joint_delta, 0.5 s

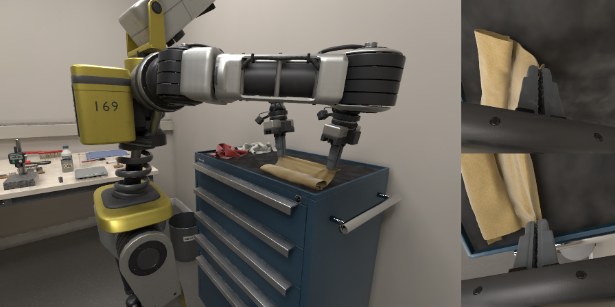R joints 84 56 -84 90 -85 86 -57, 481 -277 453, 0 17 -98, 100 1 0, 2. L joints 102 0 -111 70 -66 66 -26, 479 -79 455, 1 -18 -98, 100 1 0, 3. Torso joints 483. Base. Camera -117 -626 614, 55 81 -20, 83 -56 0

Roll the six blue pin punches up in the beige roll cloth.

R510571516616494494551501 L560523497624472470607502 B500500500
